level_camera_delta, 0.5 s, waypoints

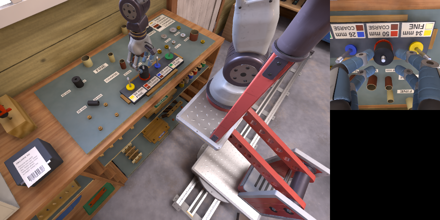R -99 507 522, -3 100 1, -66 -1 -75, 39, tips 19 -27 146, 18 27 146, -18 27 146, -18 -28 146. Base. Camera 1444, 1 87 49, 100 -1 0

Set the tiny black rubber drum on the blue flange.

R422469449515466543501t499499500i500500500m500500500r500500500 B500500500
